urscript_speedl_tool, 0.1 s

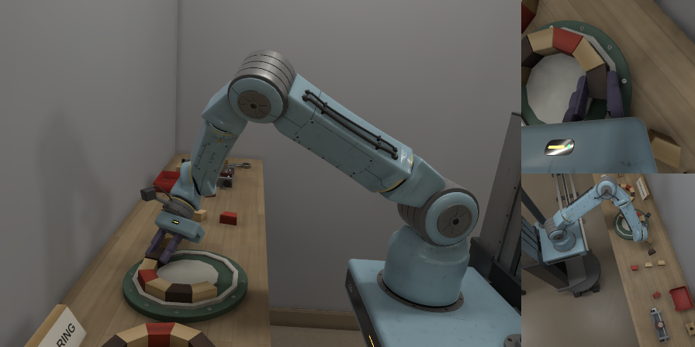R -189 423 766, -37 65 -66, -87 0 49, 27. Camera 1315, 2 29 96, 100 -8 0

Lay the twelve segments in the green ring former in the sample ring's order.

speedl(in_tool([0.007, -0.002, -0.003, 0.00, 0.00, 0.00]), a=5)
rq_move(191)
